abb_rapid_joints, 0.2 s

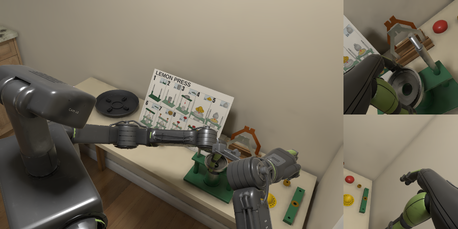R joints 82 59 -55 119 51 -77 46, 540 -239 395, 43 -2 -90, 90 13 43, 96, tips 15 -12 123, 24 105 124, 6 106 125, -10 40 66, -21 39 60. L joints 60 4 -54 70 12 -93 70, 625 43 134, 3 -1 -100, -91 -42 -3, 86, tips 15 4 124, 24 -98 127, 6 -96 126, -10 -43 56, -22 -42 51. Torso joints 470. Base. Camera 1 -488 977, 46 64 -62, 84 -54 7
T_ROB_R: MoveAbsJ [82.5,58.8,-55.4,119.0,50.9,-77.1,46.0], vmax, fine, tool0;
T_ROB_R: g_MoveTo 96.0;
T_ROB_R: Set_thumb [15.1,-12.3,123.0];
T_ROB_R: Set_index [24.0,105.4,124.4];
T_ROB_R: Set_middle [6.1,106.3,125.3];
T_ROB_R: Set_ring [-10.0,40.1,66.0];
T_ROB_R: Set_little [-21.0,39.4,59.9];
T_ROB_L: MoveAbsJ [59.9,4.1,-54.4,70.3,12.1,-92.6,69.6], vmax, fine, tool0;
T_ROB_L: g_MoveTo 86.3;
T_ROB_L: Set_thumb [14.8,4.2,124.3];
T_ROB_L: Set_index [23.9,-98.4,126.5];
T_ROB_L: Set_middle [6.1,-95.7,125.7];
T_ROB_L: Set_ring [-10.2,-42.6,55.8];
T_ROB_L: Set_little [-21.7,-41.6,51.2];
Set_torso [470.0];
Set_base [0.0,0.0,0.0];

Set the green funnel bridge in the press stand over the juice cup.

T_ROB_R: MoveAbsJ [82.4,58.7,-55.5,118.9,54.3,-80.8,47.2], vmax, fine, tool0;
T_ROB_R: Set_thumb [14.9,-12.0,123.1];
T_ROB_R: Set_index [24.0,105.4,124.3];
T_ROB_R: Set_middle [5.9,106.3,125.3];
T_ROB_R: Set_ring [-10.4,39.9,66.2];
T_ROB_R: Set_little [-20.7,39.5,59.9];
T_ROB_L: MoveAbsJ [60.0,4.1,-54.3,70.3,12.1,-92.8,69.5], vmax, fine, tool0;
T_ROB_L: g_MoveTo 71.1;
T_ROB_L: Set_thumb [15.4,-21.8,125.3];
T_ROB_L: Set_index [23.2,-92.5,127.5];
T_ROB_L: Set_middle [6.3,-83.7,124.8];
T_ROB_L: Set_ring [-10.4,-42.5,55.6];
T_ROB_L: Set_little [-21.2,-41.2,51.8];
Set_torso [468.9];
